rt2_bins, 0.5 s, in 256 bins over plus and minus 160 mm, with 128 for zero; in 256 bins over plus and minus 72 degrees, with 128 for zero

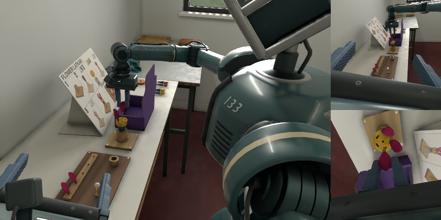R 466 -372 163, -1 -1 -100, 100 -3 -1, 22. L 372 237 363, 23 -97 -7, -92 -19 -33, 110. Base. Camera 198 504 632, 10 -87 -47, -99 -14 5

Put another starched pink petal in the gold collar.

0 128 127 120 128 128 128 255 128 128 128 128 128 128 0 128 128 128
